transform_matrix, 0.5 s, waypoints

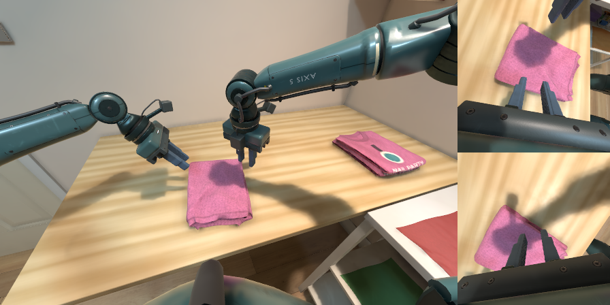R 469 -93 889, 9 -11 -99, -68 -73 2, 27. L 472 86 894, 5 -60 -80, -99 -15 5, 27. Base. Camera 115 -8 1204, 78 -7 -63, -9 -100 0
right matrix: 0.724 -0.684 0.090 0.469 -0.675 -0.729 -0.112 -0.093 0.142 0.020 -0.990 0.889; gripper: 0.027
left matrix: 0.149 -0.988 0.045 0.472 -0.787 -0.146 -0.599 0.086 0.598 0.053 -0.799 0.894; gripper: 0.027
base: 0.000 0.000 0.000

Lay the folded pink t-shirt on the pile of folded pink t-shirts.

right matrix: 0.479 -0.878 0.012 0.495 -0.872 -0.477 -0.112 -0.086 0.104 0.043 -0.994 0.887; gripper: 0.030
left matrix: 0.118 -0.993 -0.004 0.498 -0.764 -0.088 -0.639 0.078 0.635 0.078 -0.769 0.891; gripper: 0.033
